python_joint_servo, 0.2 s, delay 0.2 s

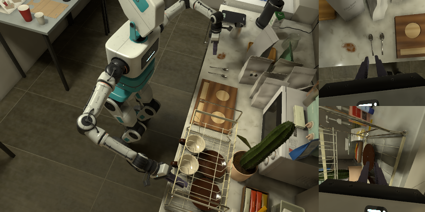R joints 70 82 -86 85 116 -15 60, 621 -514 70, 87 15 -48, -47 -8 -88, 20. L joints 124 75 -110 110 94 -91 47, 443 394 147, 20 5 -98, 23 -97 0, 24. Torso joints 321. Base. Camera 608 -906 1238, -22 53 -82, 89 46 6
right.servo_j([1.225, 1.435, -1.500, 1.477, 2.025, -0.254, 1.048])
right.gripper.move(0.020)
left.servo_j([2.169, 1.301, -1.917, 1.917, 1.641, -1.595, 0.822])
left.gripper.move(0.024)
torso.move(0.321)
base.move(0.000, 0.000, 0.000)

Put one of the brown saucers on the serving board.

right.servo_j([1.198, 1.402, -1.489, 1.439, 2.061, -0.241, 1.006])
left.servo_j([2.168, 1.300, -1.917, 1.916, 1.642, -1.594, 0.822])
